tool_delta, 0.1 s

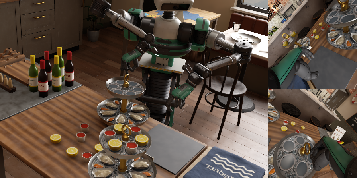R 39 772 1631, -5 100 -2, -92 -6 -38, 0, tips 21 44 80, 17 49 125, 6 44 74, -10 40 66, -22 39 60. L 286 841 1441, 1 100 1, 88 -1 47, 50, tips 15 -14 125, 24 -79 125, 6 -79 125, -10 -40 66, -21 -39 60. Base. Camera 1061, 4 46 88, 100 -9 0

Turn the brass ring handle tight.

R516489500500500500500t499501500i499502500m500500500r500500500l500500500 L500500500500500500501t500500499i500501500m500500500r500501499l500500500 B500500500
